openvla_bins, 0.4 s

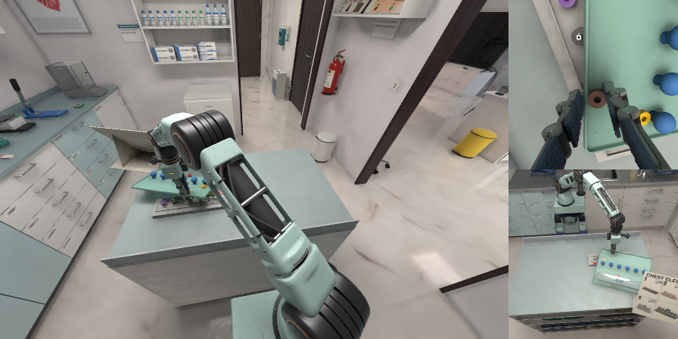R -316 95 772, 1 74 68, -12 -67 73, 28. Base. Camera 1572, 0 -73 -68

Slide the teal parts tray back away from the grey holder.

128 128 128 128 128 128 30 128 128 128
